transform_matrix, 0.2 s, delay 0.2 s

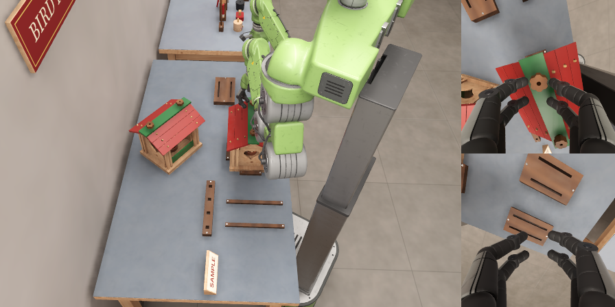R 476 -426 200, 0 0 -100, 84 -55 0, 32, tips 18 -24 146, 18 24 146, -18 24 147, -18 -24 146. L 330 -116 230, 0 0 -100, -98 -17 0, 32, tips 18 24 146, 18 -24 147, -18 -23 146, -18 23 146. Base. Camera -148 843 1254, 32 -54 -78, -85 -52 1
right matrix: 0.550 0.835 -0.004 0.476 0.835 -0.550 -0.001 -0.426 -0.003 -0.003 -1.000 0.200; gripper: 0.032; thumb: 0.018 -0.024 0.146; index: 0.018 0.024 0.146; middle: -0.018 0.024 0.147; ring: -0.018 -0.024 0.146
left matrix: 0.173 -0.985 -0.002 0.330 -0.985 -0.173 0.001 -0.116 -0.001 0.001 -1.000 0.230; gripper: 0.032; thumb: 0.018 0.024 0.146; index: 0.018 -0.024 0.147; middle: -0.018 -0.023 0.146; ring: -0.018 0.023 0.146
base: 0.000 0.000 0.000

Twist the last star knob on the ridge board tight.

right matrix: 0.550 0.835 -0.002 0.476 0.835 -0.550 -0.002 -0.426 -0.003 -0.001 -1.000 0.200; thumb: 0.018 -0.024 0.147; middle: -0.018 0.024 0.146; ring: -0.018 -0.023 0.146
left matrix: 0.275 -0.961 -0.003 0.328 -0.961 -0.275 0.002 -0.117 -0.002 0.002 -1.000 0.230; gripper: 0.033
